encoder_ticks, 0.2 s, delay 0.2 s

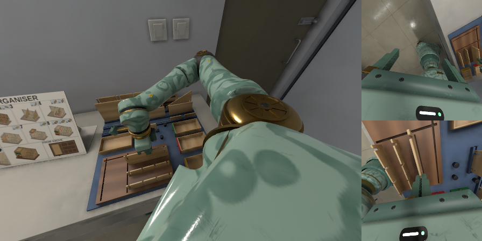R joints 95 60 -103 134 -131 95 2, 347 -231 106, 0 1 -100, 70 -71 0, 3. L joints 142 48 -110 112 160 -113 97, 402 219 361, 0 0 -100, 0 -100 0, 110. Torso joints 326. Base. Head -62 46. Camera 109 -71 543, 33 -61 -72, -88 -48 0
3127,2732,873,3576,560,3130,2073,3,3667,2592,793,3325,3863,758,3153,110,326,0,0,2048,1347,2569

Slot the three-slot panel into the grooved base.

3129,2721,868,3567,557,3141,2070,0,3667,2592,792,3324,3863,758,3152,110,326,0,0,2048,1347,2569
